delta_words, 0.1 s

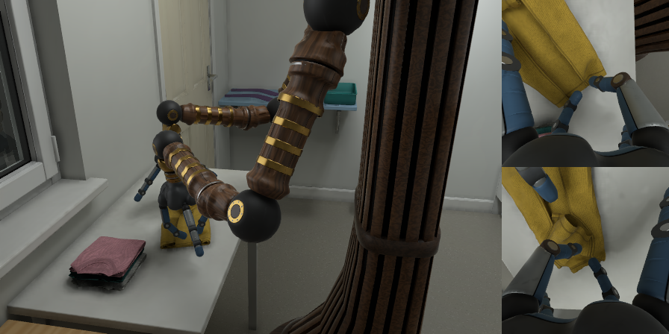R -258 661 1389, 3 100 0, -57 2 82, 25, tips 0 -23 179, 146 0 157, 0 22 179, -146 0 157. L -184 675 1139, 16 99 5, 94 -16 31, 26, tips 0 23 179, 145 0 158, 0 -23 179, -146 0 158. Base. Camera 1521, 0 38 92, 100 1 0

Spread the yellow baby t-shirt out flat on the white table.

R left 2 up 12 away 6 ccw 1 close 1t500500499i500500500m500499500r500500500 L left 3 up 12 near 3 tipleft 1 close 1t500500500i500500500m500500500r500500500 B500500500
